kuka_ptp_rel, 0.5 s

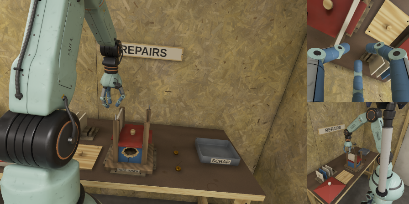R joints 5 12 111 1 48 -95, 428 -35 277, 2 0 -100, 0 100 0, 34, tips 0 -25 147, 21 13 146, -22 13 146. Torso joints 280. Base. Camera -339 -224 610, 93 -1 -37, 3 -100 9

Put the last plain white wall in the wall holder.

PTP_REL {A1 4.71, A2 1.20, A3 5.22, A4 1.27, A5 -6.24, A6 -5.64}
GRIP(33.8)
